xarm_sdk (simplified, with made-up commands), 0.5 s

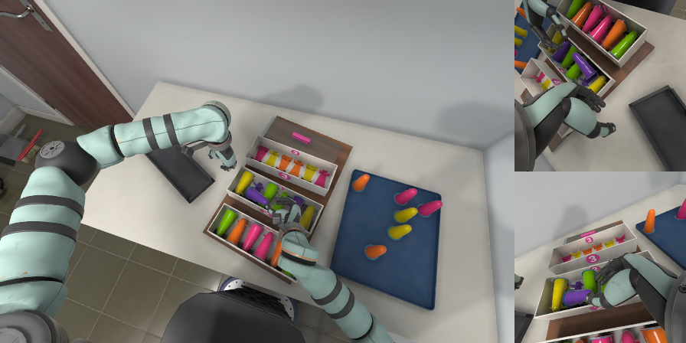R 432 17 110, 30 78 -55, 76 -54 -36, 26, tips 13 20 104, 18 58 105, 3 58 105. L 504 214 135, 12 57 -81, 16 80 59, 32, tips 12 -17 104, 17 -62 105, 3 -61 106. Base. Camera 237 -29 760, 39 17 -91, 31 -95 -5
right.set_servo_cartesian([432.3, 17.3, 110.4, -146.9, -49.4, 28.5])
right.set_gripper_position(275)
right.move_thumb(13.0, 19.8, 104.1)
right.move_index(17.6, 58.5, 105.3)
right.move_middle(3.3, 58.5, 104.9)
left.set_servo_cartesian([503.9, 214.1, 135.3, 144.1, 0.6, 168.5])
left.set_gripper_position(339)
left.move_thumb(12.5, -16.9, 104.5)
left.move_index(17.4, -62.0, 105.3)
left.move_middle(3.1, -61.3, 105.6)
base.move(0.0, 0.0, 0.0)

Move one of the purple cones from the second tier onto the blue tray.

right.set_servo_cartesian([436.1, 28.5, 92.8, -146.6, -49.4, 28.1])
right.set_gripper_position(277)
right.move_thumb(13.1, 19.6, 104.2)
right.move_index(17.9, 58.5, 105.3)
left.set_servo_cartesian([503.8, 214.0, 135.0, 144.1, 0.6, 168.5])
left.move_thumb(12.6, -17.2, 104.5)
left.move_index(17.4, -61.5, 105.3)
left.move_middle(3.1, -60.9, 105.5)
base.move(0.1, -0.1, 0.0)
